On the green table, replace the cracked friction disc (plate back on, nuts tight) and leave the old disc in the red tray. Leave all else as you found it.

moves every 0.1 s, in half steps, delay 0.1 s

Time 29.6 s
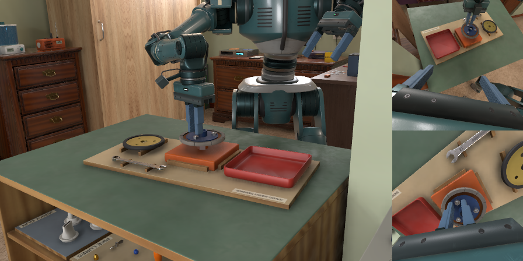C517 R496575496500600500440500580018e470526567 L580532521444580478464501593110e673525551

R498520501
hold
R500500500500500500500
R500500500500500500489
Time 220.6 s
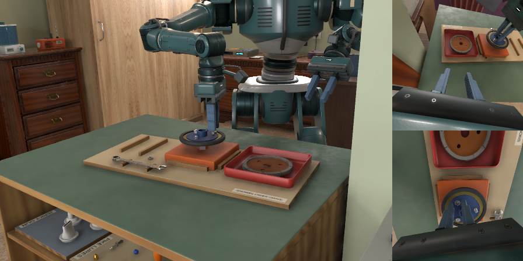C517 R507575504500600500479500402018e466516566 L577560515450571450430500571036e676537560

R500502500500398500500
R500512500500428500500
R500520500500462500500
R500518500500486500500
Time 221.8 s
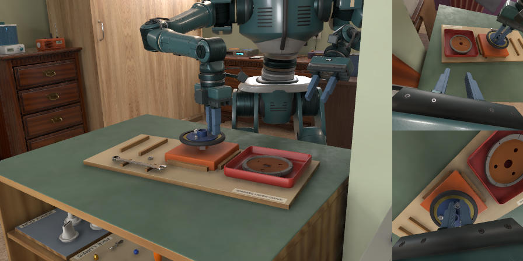C517 R508578503500600500553500415012e466516566 L577560515450571450430500571036e676537560

R500500500500590500500
R500500500500608500500
R500500500502610499500
R500500500502612499500
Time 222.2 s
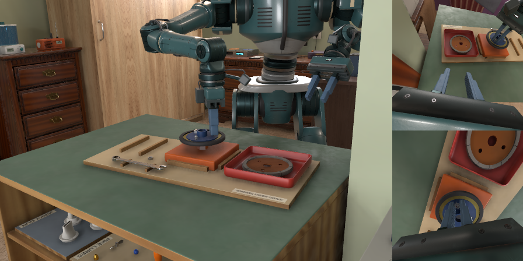C517 R508578503500600500501500400012e466517566 L577560515450571450430500571036e676537560

R500500500500612500500
R500500500500612500500
R500500500500612500500
R500500500502612499500
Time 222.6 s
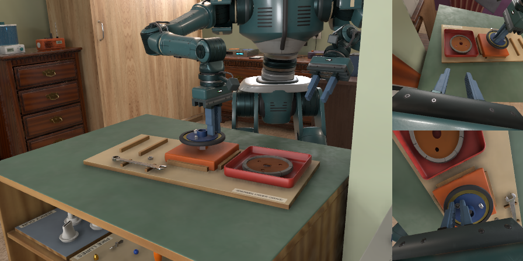C517 R508578503500600500426500432012e466519566 L577560515450571450430500571036e676537560

R500500500502614499500e500502500
R498500501502614499500
R498500501503612501500
R498500501503612501500
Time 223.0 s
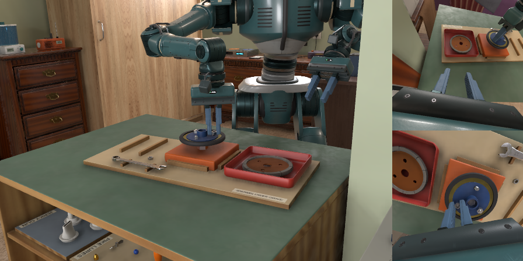C517 R508578503501600500400501510012e466520567 L577560515450571450430500571036e676537560

R498500501501612502500
R498500501501612502500
R498500501502612499500
R498500501502612499500
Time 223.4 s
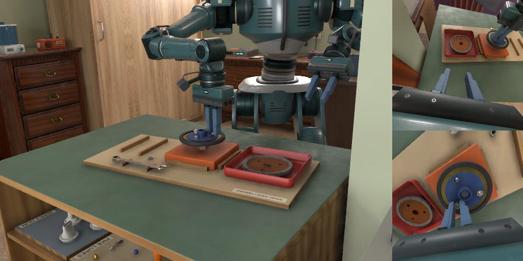C517 R508578503500600500440500580012e467522567 L577560515450571450430500571036e676537560

R498500501503612501500
R498500501503614501500
R498500501503604501500
R498500501501566502500
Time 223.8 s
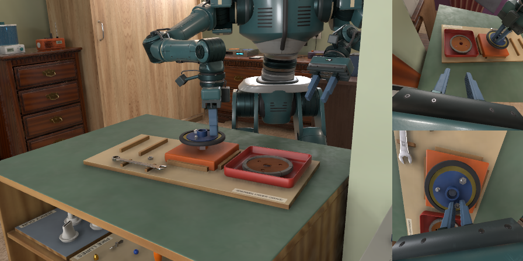C517 R508578503501600500520500598012e468525568 L577560515450571450430500571036e676537560

hold
hold
hold
R498500501500500500510
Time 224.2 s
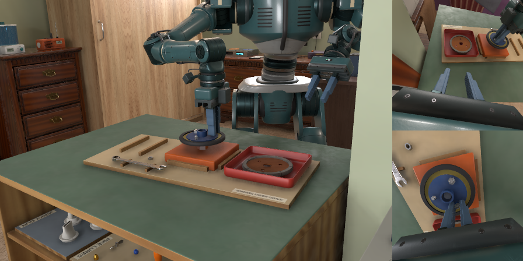C517 R508578503500600500548500588012e468526568 L577560515450571450430500571036e676537560

R498500501500500500506
hold
hold
R502494499501494502500
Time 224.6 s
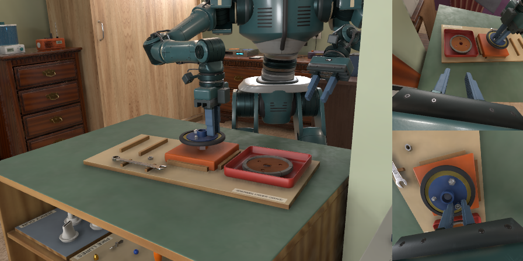C517 R507578503500600500548500588018e468526568 L577560515450571450430500571036e676537560

R502480499500486500500
R500478500500462500500
R498488501500426500500
R500498500500402500500
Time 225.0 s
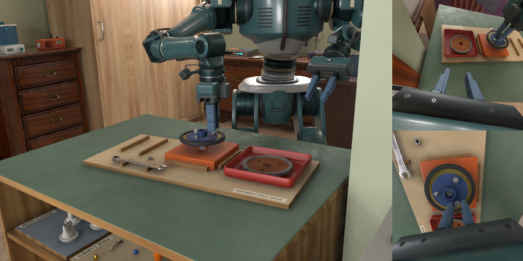C517 R507575503500600500529500596018e468524567 L577560515450571450430500571036e676537560

R502500499499392498500
R502500499499392498500
R500498500498392501500
R500500500498392501500
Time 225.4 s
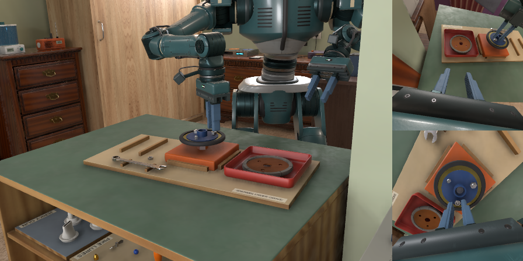C517 R508575503500600500452500587018e467522567 L577560515450571450430500571036e676537560

R500500500499392498500
R499500498499392498500
R500500500498392501500
R501500502498392501500
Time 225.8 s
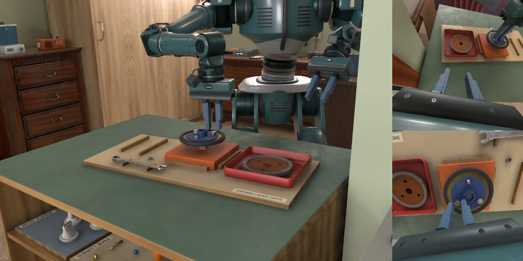C517 R508575503500600500403500525018e467520566 L577560515450571450430500571036e676537560

R500500500500392500500
R499500498500392500500
R500500500499392498500
R500500500499390498500
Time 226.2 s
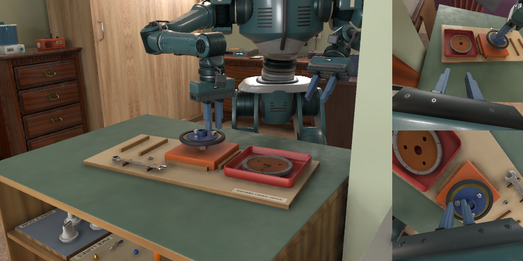C517 R508575503500600500415500448018e466518566 L577560515450571450430500571036e676537560

R500500500498390501500
R502498499498392501500
R500500500500392500500
R500500500499392498500
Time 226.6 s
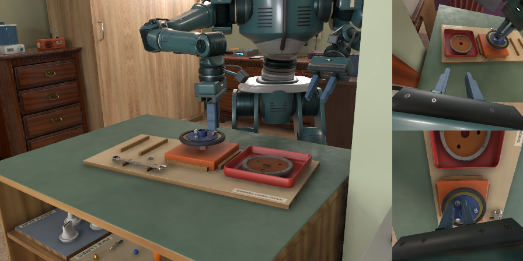C517 R508575503500600500480500402018e466516566 L577560515450571450430500571036e676537560

R500500500499392498500
R500506500500412500500
R500520500500448500500
R500522500500476500500
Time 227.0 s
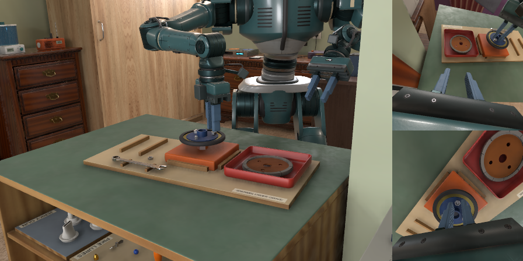C517 R508576503500600500547500412018e466515566 L577560515450571450430500571036e676537560

R500512500
hold
hold
R500500500500500500489
hold
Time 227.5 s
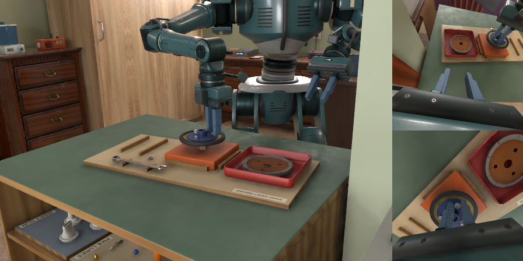C517 R508578503500600500553500415018e466516566 L577560515450571450430500571036e676537560

hold
hold
R500500500500526500500
R500500500500570500500
